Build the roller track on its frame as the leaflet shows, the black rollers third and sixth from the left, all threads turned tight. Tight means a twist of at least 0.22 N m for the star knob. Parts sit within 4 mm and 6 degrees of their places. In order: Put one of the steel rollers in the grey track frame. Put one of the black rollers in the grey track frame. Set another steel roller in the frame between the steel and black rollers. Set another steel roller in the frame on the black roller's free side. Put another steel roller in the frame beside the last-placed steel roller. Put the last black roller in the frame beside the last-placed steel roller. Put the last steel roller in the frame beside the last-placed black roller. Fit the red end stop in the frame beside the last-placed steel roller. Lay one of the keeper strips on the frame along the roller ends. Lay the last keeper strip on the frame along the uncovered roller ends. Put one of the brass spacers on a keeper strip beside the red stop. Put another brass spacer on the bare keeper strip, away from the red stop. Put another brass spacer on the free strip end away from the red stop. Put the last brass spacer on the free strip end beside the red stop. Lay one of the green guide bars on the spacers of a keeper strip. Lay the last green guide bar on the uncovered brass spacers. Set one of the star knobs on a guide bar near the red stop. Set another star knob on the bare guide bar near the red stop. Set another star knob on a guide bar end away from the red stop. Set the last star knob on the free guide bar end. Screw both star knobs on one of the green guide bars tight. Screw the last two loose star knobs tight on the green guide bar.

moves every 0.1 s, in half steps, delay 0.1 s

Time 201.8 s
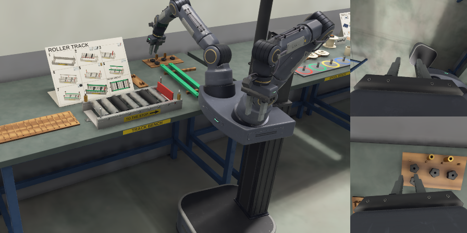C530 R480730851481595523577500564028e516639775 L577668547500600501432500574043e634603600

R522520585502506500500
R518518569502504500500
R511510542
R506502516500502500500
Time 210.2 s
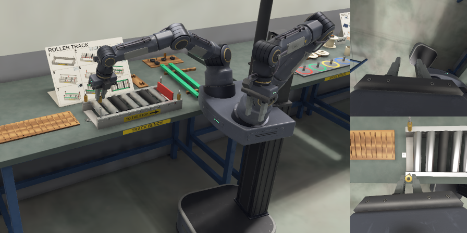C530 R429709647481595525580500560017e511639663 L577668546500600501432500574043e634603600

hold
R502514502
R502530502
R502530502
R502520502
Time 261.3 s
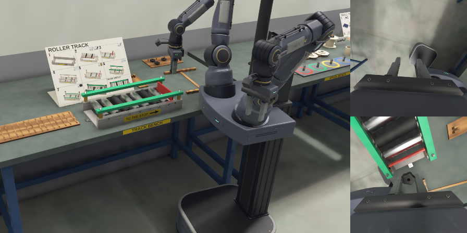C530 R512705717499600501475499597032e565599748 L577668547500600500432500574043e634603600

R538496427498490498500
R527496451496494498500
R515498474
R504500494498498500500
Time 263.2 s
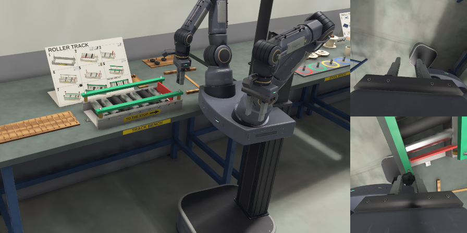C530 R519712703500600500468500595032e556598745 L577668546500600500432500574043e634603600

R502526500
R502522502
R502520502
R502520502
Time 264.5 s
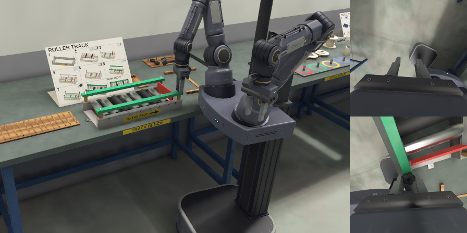C530 R519721703500600500468500595041e545598739 L577668547500600500432500574043e634603600

R500496502
R498476504
R494456508
R477446529
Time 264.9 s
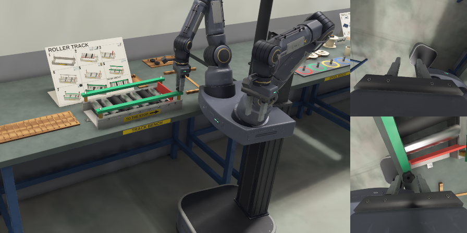C530 R518716703500600500468500595043e551598742 L577668546500600501432500574043e634603600

R458444553
R452458573
R455472587
R465486597500498500500
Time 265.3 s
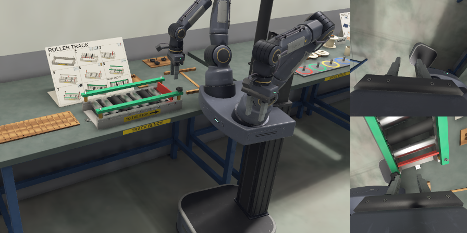C530 R509707718500600500468500595043e562599746 L577668547500600501432500574043e634603600

R475496603
R483504606502498500500
R485508608
R489510608502498500500
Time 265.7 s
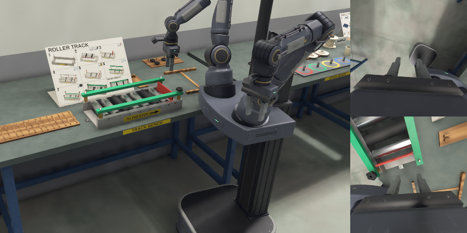C530 R504707740500600499466501594043e564598745 L577668547500600501432500574043e634603600

R491512608502496500500
R493514606
R495516608502498500500
R495516608502498500500
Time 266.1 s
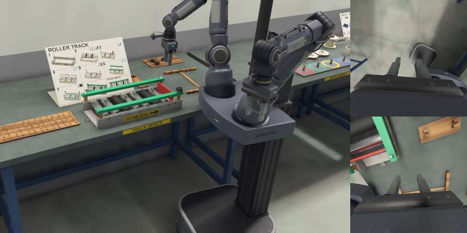C530 R502710764500600499464501593043e556598743 L577668547500600501432500574043e634603600

R495516604502496500500
R495518606
R495518606
R497518604502498502500
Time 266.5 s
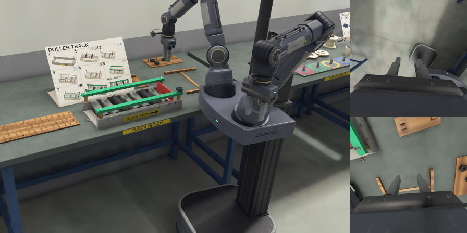C530 R501714787500600500463501593043e538602744 L577668547500600501432500574043e634603600

R497520604
R495522604500498500500
R495524602
R497524602502498500500e449560551
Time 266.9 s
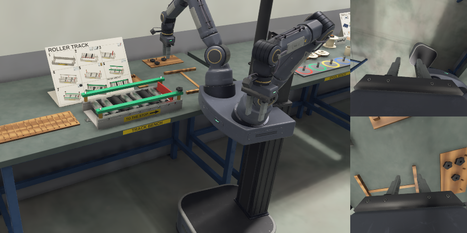C530 R500719810500600499462501592043e524613753 L577668547500600501432500574043e634603600

R495526600
R495528600
R495532602
R495534598
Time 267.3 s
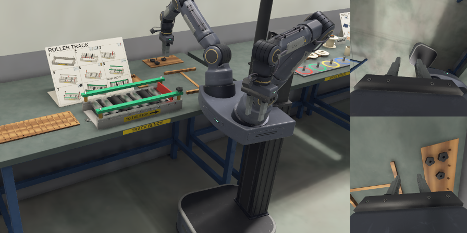C530 R499725832500600500461500592043e516628767 L577668547500600501432500574043e634603600

R495536596500502502500
R495536596
R495536594502502500500
R496530578
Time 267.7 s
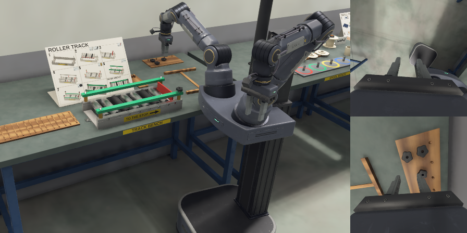C530 R498732851500600499461501592043e517645778 L577668547500600501432500574043e634603600

R496522554502502502500
R499508526502502502500
hold
hold
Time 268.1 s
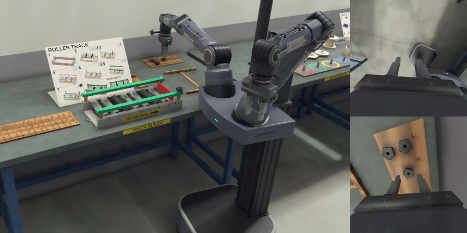C530 R497737861500600500463500593043e522663788 L577668547500600500432500574043e634603600

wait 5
R502498498
hold
hold
R500516498500498500500
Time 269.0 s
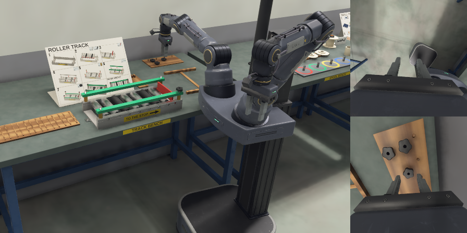C530 R497737861500600500463500593043e522663788 L577668547500600500432500574043e634603600

R498534498
R500538498
R500530498
R502518498
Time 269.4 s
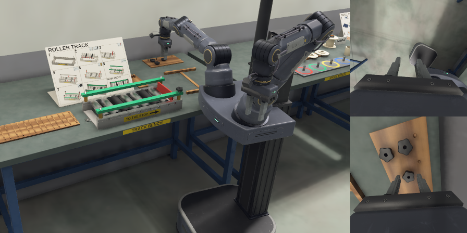C530 R497743861500600500462500592043e521667789 L577668547500600500432500574043e634603600

hold
hold
R502496498500500500482
hold
hold
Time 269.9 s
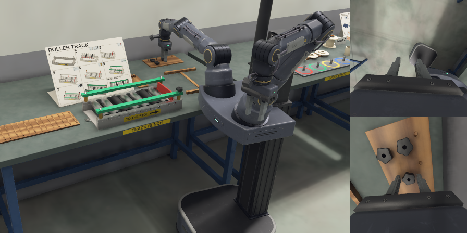C530 R497745861500600500462500592043e521667789 L577668547500600500432500574043e634603600

R500498500
hold
hold
R502498498500500500492
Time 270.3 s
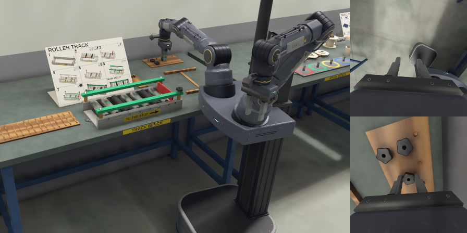C530 R497745861500600500462500592032e522668789 L577668547500600500432500574043e634603600

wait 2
R500470496
R500442488
R499428462
R500432436500504500500e468388441
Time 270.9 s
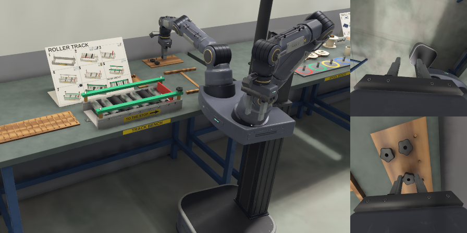C530 R497737859500600500462500592032e519656785 L577668547500600500432500574043e634603600

R498434416500506500500
R501442406500506500500
R501450400500506498500
R501454400498506498500
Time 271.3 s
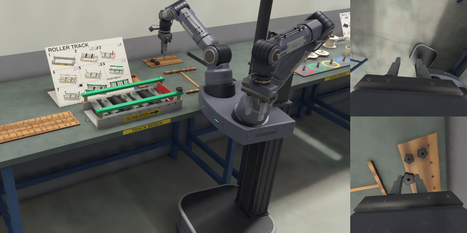C530 R496725843499600501465499594032e516637773 L577668547500600500432500574043e634603600

R499456396498506500500
R499458398498506500500
R497460398498504498500
R497460396500504498500
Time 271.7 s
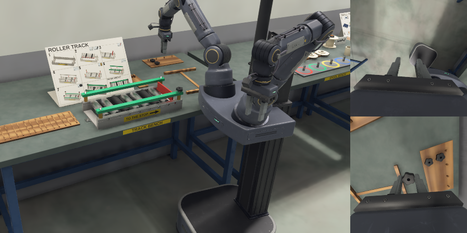C530 R496715818499600500470500595032e522614754 L577668547500600500432500574043e634603600

R497464398500504498500
R497464394498504500500
R497468394
R495472396
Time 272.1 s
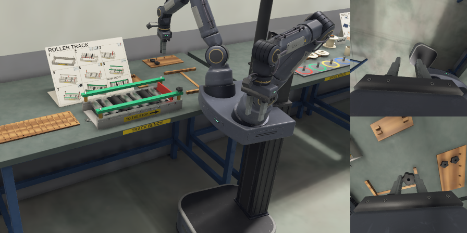C530 R495708798500600500472500596032e532605745 L577668547500600500432500574043e634603600

R493476394
R491482394500498498500
R493488392500494500500
R499494392498492500500
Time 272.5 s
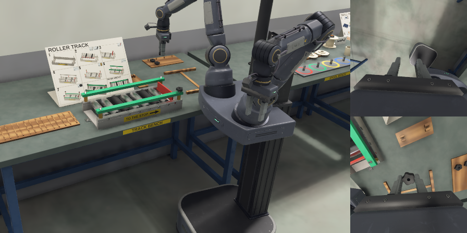C530 R493703774500600500472499596032e548599742 L577668547500600500432500574043e634603600

R503500392498490500500
R507506392500490500500
R507508410500490500500
R506506434498492500500
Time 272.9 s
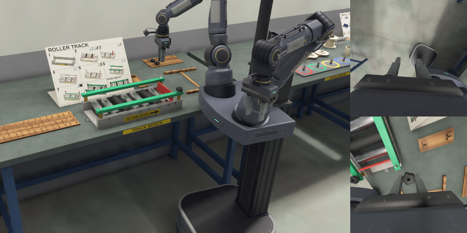C530 R494703748500600501464499593032e557598744 L577668547500600500432500574043e634603600

R503504460
hold
R502500500
hold
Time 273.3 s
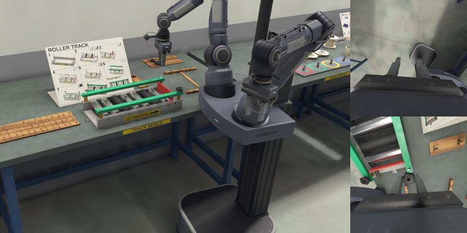C530 R495704741500600500461500592032e557598745 L577668547500600500432500574043e634603600

hold
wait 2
R500500504
hold
hold
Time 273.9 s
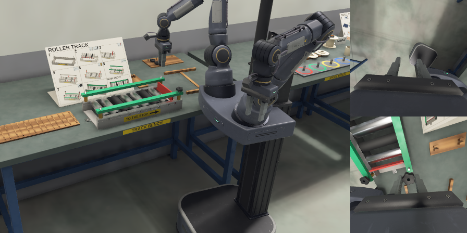C530 R495704741500600500462500592032e557598745 L577668547500600500432500574043e634603600

hold
R500520500
R500544500
R500554500
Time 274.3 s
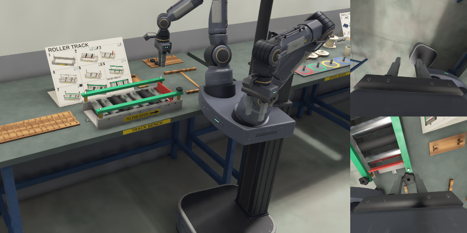C530 R494708741500600500462500592032e553598743 L577668547500600500432500574043e634603600

R502552500
R502540500
R502528500
R502522500
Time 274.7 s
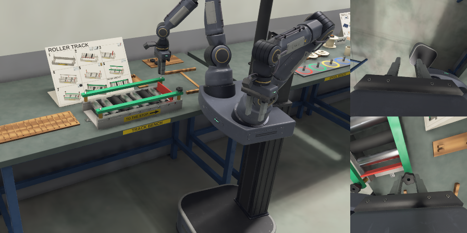C530 R494717741500600500462500592032e545599741 L577668547500600500432500574043e634603600

R502518502
R502510502
hold
R502500500
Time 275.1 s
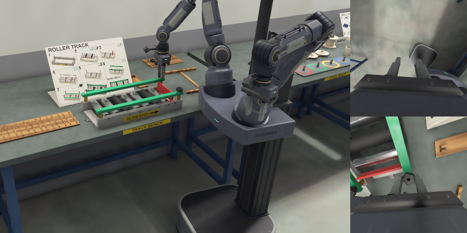C530 R495721741500600500462500592033e541599740 L577668547500600500432500574043e634603600

hold
R502500500500500500511
hold
hold
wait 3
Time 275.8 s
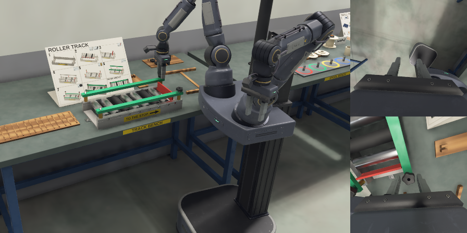C530 R495721741500600500462500592043e541599740 L577668547500600500432500574043e634603600

R500494502
R500472502
R498450510500502500500
R497446536500510500500
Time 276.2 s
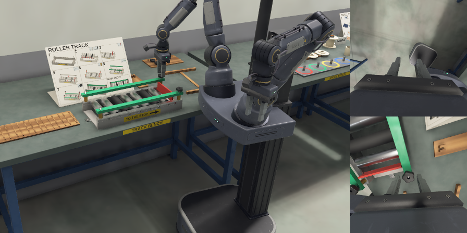C530 R494716742500600500462500593043e547599741 L577668547500600500432500574043e634603600

R494454566500518500500
R489480588500524500500
R487502600500526500500
R487516602500526500500
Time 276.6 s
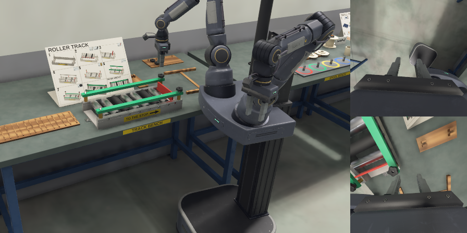C530 R492710759500600500478500598043e547599742 L577668547500600500432500574043e634603600

R487520604500528500500
R487524602502526500500e422526498
R487526602502524500500
R485526602502524500500
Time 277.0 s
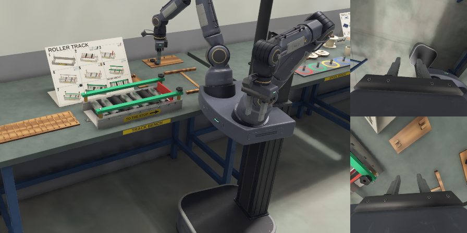C530 R489716782500600500497500600043e531604742 L577668547500600501432500574043e634603600

R485528602500524500500
R487530598500524500500
R491532600502526500500
R495532598502528502500
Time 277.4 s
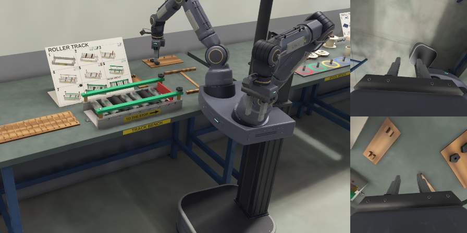C530 R486722804501600500516500599043e517616750 L577668547500600501432500574043e634603600

R497532600502530502500
R501534600500532502500
R503534596500534500500
R507534598502534500500
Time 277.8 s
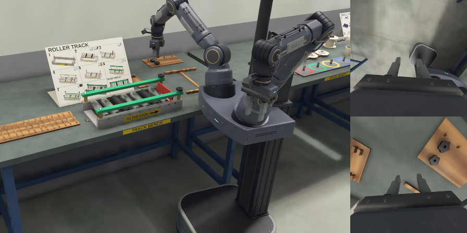C530 R486729823500600499537500593043e511628760 L577668547500600501432500574043e634603600

R507532592502532502500
R506526574500528502500
R504520554500520500500
R501510528502510500500
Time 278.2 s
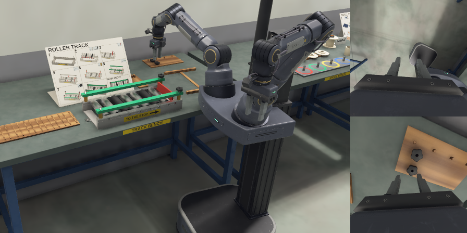C530 R487737843500600499558500582043e510648775 L577668547500600500432500574043e634603600

hold
hold
R502496498
hold
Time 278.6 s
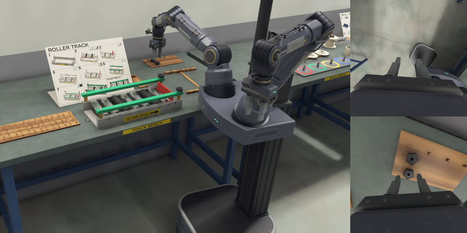C530 R486737844500600500559500581043e510649775 L577668547500600500432500574043e634603600

hold
R502498498
R504496496
hold
hold
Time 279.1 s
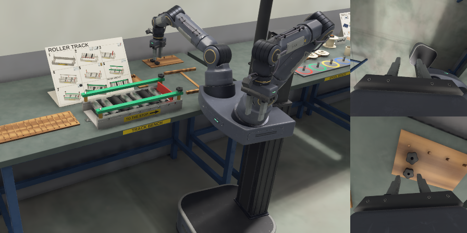C530 R487736844500600500559500581043e510648775 L577668547500600500432500574043e634603600

hold
R500518500
R500536502
R500542502
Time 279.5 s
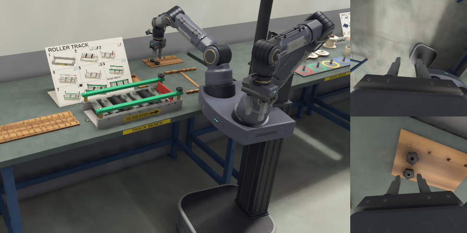C530 R487739844500600500559500581043e510649775 L577668547500600500432500574043e634603600

R500530500
R502516498
R502504498
hold
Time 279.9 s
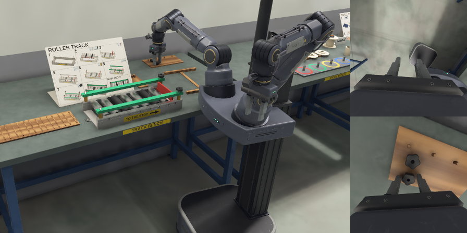C530 R487745844500600500559500581043e509654777 L577668547500600500432500574043e634603600

R500498498500500500482
hold
hold
hold
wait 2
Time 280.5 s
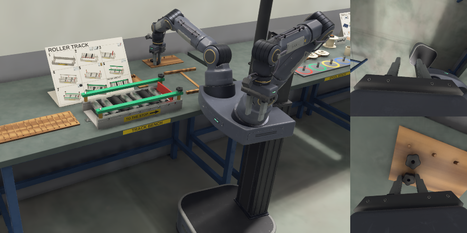C530 R486745844500600500559500581033e509654777 L577668547500600500432500574043e634603600

hold
R502498500500500500492
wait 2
R500470496
R498442486
R491430458
